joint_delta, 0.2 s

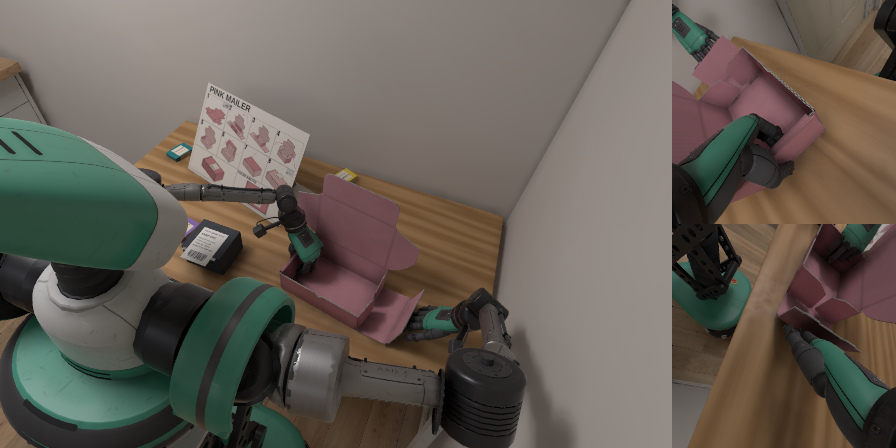R joints -50 100 16 86 125 -53 -89, 347 -500 32, -10 -28 -96, 28 91 -29, 28, tips 55 104 74, 27 142 98, 4 150 105, -17 145 97, -40 123 85. L joints 68 7 -88 65 89 -65 -56, 438 -88 22, 8 21 -97, 33 92 22, 5, tips 14 -34 123, 24 -55 124, 6 -53 124, -10 -43 56, -22 -42 51. Torso joints 357. Base. Camera -160 -376 937, 64 20 -74, 37 -93 6

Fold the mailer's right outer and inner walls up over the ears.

R526477512507519465486502i500501499m501503496r500500500l500500500 L496497499490501502490495t497482493i498507498m500502499r500501500l500500501 B500500500
